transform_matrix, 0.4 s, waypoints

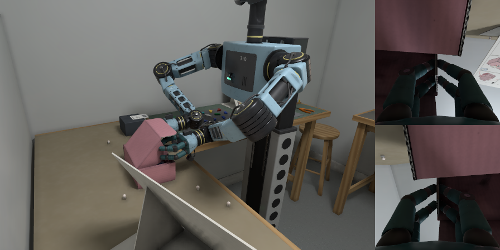R 487 -96 120, 99 -8 -13, 9 99 8, 0, tips 19 -6 130, 19 6 130, -19 6 130, -19 -6 130. L 486 90 119, 99 9 -13, -10 99 -8, 0, tips 19 4 130, 19 -8 131, -19 -7 131, -19 5 130. Base. Camera 736 806 521, -41 -84 -37, -90 43 1
right matrix: -0.126 0.093 0.988 0.487 0.089 0.993 -0.082 -0.096 -0.988 0.078 -0.134 0.120; gripper: 0.000; thumb: 0.019 -0.006 0.130; index: 0.019 0.006 0.130; middle: -0.019 0.006 0.130; ring: -0.019 -0.006 0.130
left matrix: -0.126 -0.098 0.987 0.486 -0.090 0.992 0.087 0.090 -0.988 -0.078 -0.134 0.119; gripper: 0.000; thumb: 0.019 0.004 0.130; index: 0.019 -0.008 0.131; middle: -0.019 -0.007 0.131; ring: -0.019 0.005 0.130
base: 0.000 0.000 0.000

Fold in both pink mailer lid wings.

right matrix: -0.089 0.090 0.992 0.483 0.094 0.992 -0.081 -0.096 -0.992 0.086 -0.097 0.115; thumb: 0.019 0.018 0.115; index: 0.019 -0.029 0.103; middle: -0.019 -0.029 0.102; ring: -0.019 0.029 0.102
left matrix: -0.082 -0.094 0.992 0.482 -0.090 0.992 0.087 0.088 -0.993 -0.082 -0.090 0.114; thumb: 0.019 -0.021 0.114; index: 0.019 0.029 0.102; middle: -0.019 0.029 0.101; ring: -0.019 -0.028 0.104
